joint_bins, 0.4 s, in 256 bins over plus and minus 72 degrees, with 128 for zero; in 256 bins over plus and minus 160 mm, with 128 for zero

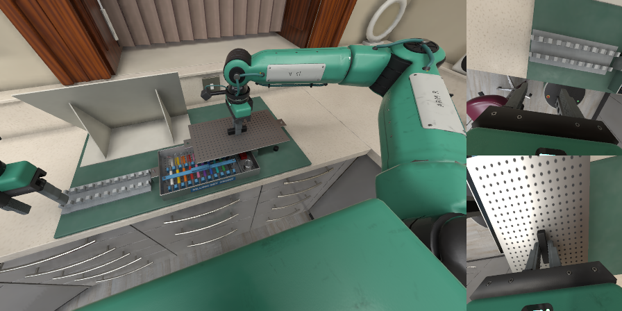R joints 102 43 -98 110 -83 87 -23, 544 -176 114, 1 -1 -100, 100 -1 1, 16. L joints 128 74 -121 130 -80 88 52, 420 350 134, 0 0 -100, 0 -100 0, 68. Torso joints 624. Base. Camera 127 -24 510, 60 -20 -77, -31 -95 0

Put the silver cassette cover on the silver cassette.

128 111 128 132 129 125 148 0 128 128 128 128 128 128 128 157 127 128 128 128
